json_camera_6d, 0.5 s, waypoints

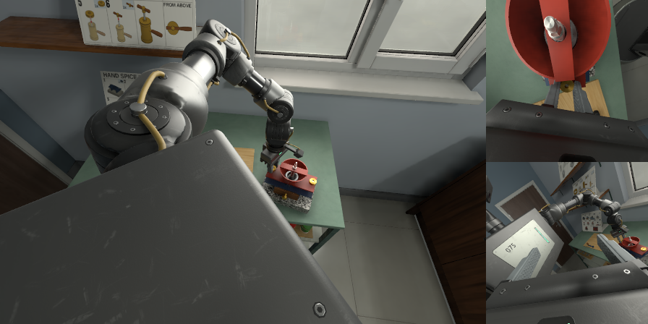R 321 135 180, -79 -45 42, 59 -37 72, 110. L 118 20 848, 3 61 79, -67 60 -43, 24. Head 60 54. Camera 827, 0 -59 -81
{"right": {"position": [0.321, 0.135, 0.180], "rotation": [0.169, -0.810, -0.562, 0.591, -0.373, 0.715], "gripper": 0.110}, "left": {"position": [0.118, 0.020, 0.848], "rotation": [0.739, 0.520, -0.429, -0.673, 0.601, -0.431], "gripper": 0.024}, "head": [1.039, 0.942]}

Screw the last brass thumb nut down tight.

{"right": {"position": [0.321, 0.135, 0.181], "rotation": [0.170, -0.810, -0.562, 0.592, -0.372, 0.715], "gripper": 0.110}, "left": {"position": [0.117, 0.020, 0.849], "rotation": [0.564, 0.615, -0.551, -0.820, 0.493, -0.289], "gripper": 0.039}, "head": [1.039, 0.942]}
